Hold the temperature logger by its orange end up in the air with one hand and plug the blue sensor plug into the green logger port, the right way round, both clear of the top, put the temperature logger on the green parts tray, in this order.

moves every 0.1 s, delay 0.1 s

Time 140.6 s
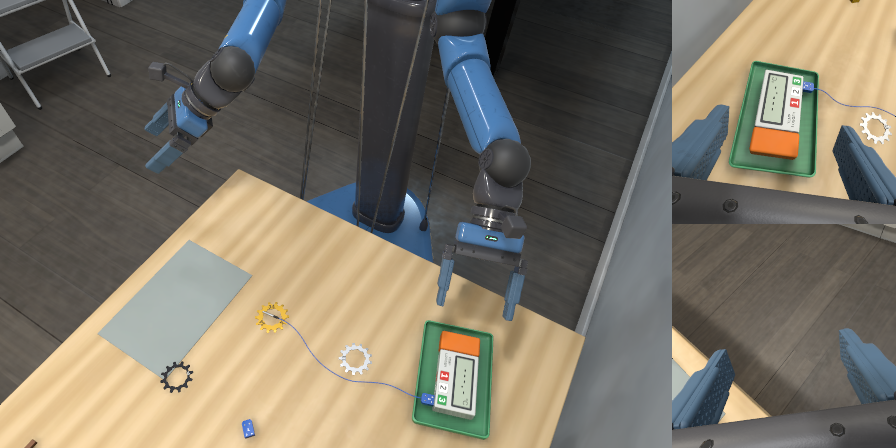C553 R412668423426564481476500597094e467626513 L554675342482565426403499523093e557625464

done
